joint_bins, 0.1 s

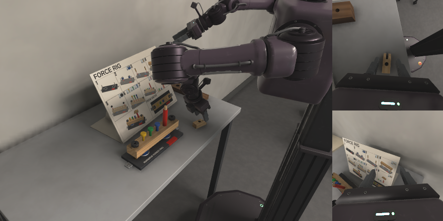R joints 78 84 -77 134 -41 -24 -72, 524 -217 319, 77 28 -57, 34 -94 0, 70. L joints 82 20 -115 103 -43 5 -131, 323 -58 54, -24 -40 -89, -86 52 0, 48. Torso joints 782. Base. Camera 165 864 684, 28 -78 -55, -93 -37 5

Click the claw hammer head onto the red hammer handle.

128 128 128 128 128 128 128 163 125 126 126 123 131 128 125 111 128 128 128 128
